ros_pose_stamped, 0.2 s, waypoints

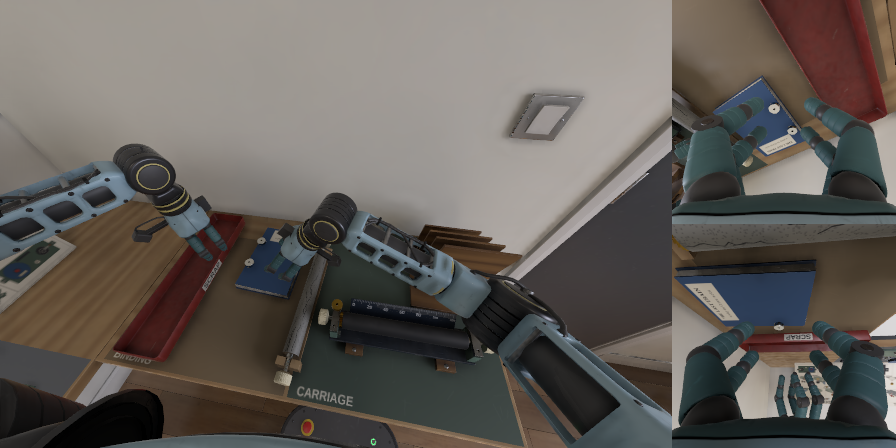R 418 190 127, 9 58 -81, -99 12 -2, 60, tips 19 -38 131, 19 37 131, -19 38 131, -19 -38 131. L 415 366 149, 7 -5 -100, 59 80 1, 41, tips 19 29 131, 19 -28 131, -19 -28 131, -19 28 131. Base. Camera 130 16 587, 67 11 -74, 16 -99 0
right_pose: {position: {x: 0.4182, y: 0.1901, z: 0.1269}, orientation: {x: -0.634, y: 0.709, z: 0.196, w: 0.238}}
right_gripper: {position: 0.0596}
right_thumb: {thumb_x: 0.0186, thumb_y: -0.0385, thumb_z: 0.1312}
right_index: {index_x: 0.0186, index_y: 0.0373, index_z: 0.1311}
right_middle: {middle_x: -0.0186, middle_y: 0.0381, middle_z: 0.1308}
right_ring: {ring_x: -0.0186, ring_y: -0.0381, ring_z: 0.1310}
left_pose: {position: {x: 0.4151, y: 0.3655, z: 0.1488}, orientation: {x: 0.313, y: 0.949, z: -0.011, w: 0.042}}
left_gripper: {position: 0.0408}
left_thumb: {thumb_x: 0.0188, thumb_y: 0.0287, thumb_z: 0.1307}
left_index: {index_x: 0.0186, index_y: -0.0283, index_z: 0.1306}
left_middle: {middle_x: -0.0186, middle_y: -0.0278, middle_z: 0.1307}
left_ring: {ring_x: -0.0186, ring_y: 0.0278, ring_z: 0.1308}
base: {forward: 0.0000, left: 0.0000, turn_left: 0.000}

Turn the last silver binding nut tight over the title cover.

right_pose: {position: {x: 0.4053, y: 0.1594, z: 0.1709}, orientation: {x: -0.635, y: 0.708, z: 0.206, w: 0.231}}
right_gripper: {position: 0.0603}
right_thumb: {thumb_x: 0.0184, thumb_y: -0.0384, thumb_z: 0.1310}
right_index: {index_x: 0.0186, index_y: 0.0374, index_z: 0.1312}
right_middle: {middle_x: -0.0186, middle_y: 0.0376, middle_z: 0.1308}
right_ring: {ring_x: -0.0186, ring_y: -0.0376, ring_z: 0.1310}
left_pose: {position: {x: 0.4018, y: 0.3836, z: 0.1654}, orientation: {x: 0.313, y: 0.949, z: -0.012, w: 0.038}}
left_gripper: {position: 0.0411}
left_thumb: {thumb_x: 0.0185, thumb_y: 0.0287, thumb_z: 0.1307}
left_index: {index_x: 0.0186, index_y: -0.0283, index_z: 0.1304}
left_middle: {middle_x: -0.0186, middle_y: -0.0280, middle_z: 0.1307}
left_ring: {ring_x: -0.0186, ring_y: 0.0277, ring_z: 0.1308}
